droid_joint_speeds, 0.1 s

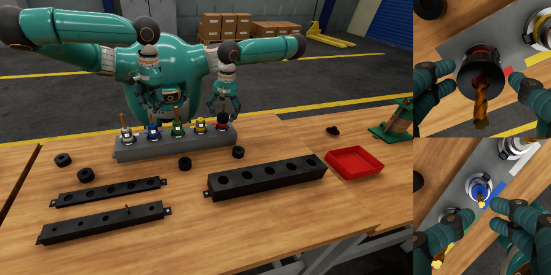R joints 141 58 -82 120 -57 90 48, 348 -74 190, -1 -8 -100, -74 -67 6, 15, tips 0 -16 145, 12 16 147, -12 15 146. L joints 115 81 -67 135 -69 91 -40, 350 188 123, 1 0 -100, -51 -86 -1, 54, tips 0 36 145, 12 -35 146, -12 -35 147. Torso joints 408. Base. Camera 969 -61 549, -74 22 -63, 26 96 3

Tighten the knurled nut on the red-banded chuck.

[0.00, 0.00, 0.00, -0.01, 0.00, 0.00, -0.01, 0.88, 0.000, 0.000, 0.000, 0.000, 0.000, 0.000, 0.000, 0.000, 0.000, 0.09, -0.03, -0.11, -0.03, 0.01, -0.02, 1.97, 0.57, 0.000, 0.000, 0.000, 0.000, 0.000, 0.000, 0.000, 0.000, 0.000, 0.000, 0.000, 0.000, 0.00]
